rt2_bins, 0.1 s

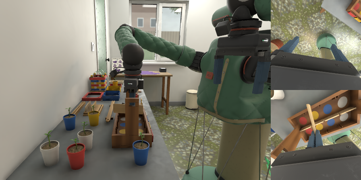R 670 114 130, 0 0 -100, -43 -90 0, 3. L 472 399 270, 0 0 -100, 0 -100 0, 110. Base. Camera 850 718 351, -29 -93 -23, -95 30 1

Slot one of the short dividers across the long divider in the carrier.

0 125 134 119 127 128 139 255 128 128 128 128 128 128 0 128 128 128
